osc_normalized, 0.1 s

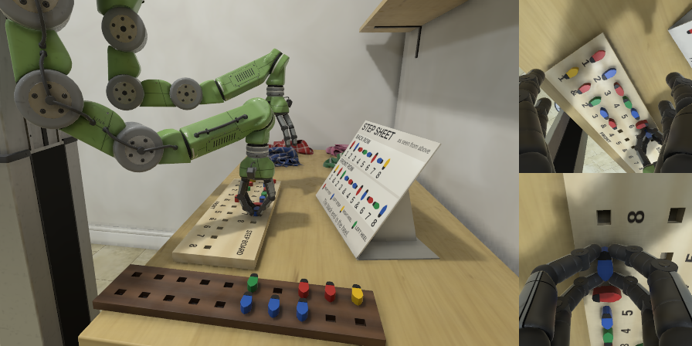R 461 34 45, 0 0 -100, -99 17 0, 6, tips 19 -11 146, 18 10 146, -18 10 146, -18 -10 146. L 520 313 188, 0 0 -100, 73 -68 0, 126, tips 18 74 147, 18 -74 147, -18 -74 147, -18 74 147. Base. Camera 457 -802 379, 1 96 -27, 100 -1 1

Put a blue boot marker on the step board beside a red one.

[0.000, -0.001, -0.011, 0.000, 0.000, 0.000, 1.00, 0.000, 0.000, 0.000, 0.000, 0.000, 0.000, 0.000, 0.000, 0.000, 0.000, 0.000, 0.000, 0.000, 0.000, 0.000, 0.000, 0.000, 0.000, -1.00, 0.000, 0.000, 0.000, 0.000, 0.000, 0.000, 0.000, 0.000, 0.000, 0.000, 0.000, 0.000, 0.000, 0.000, 0.000]
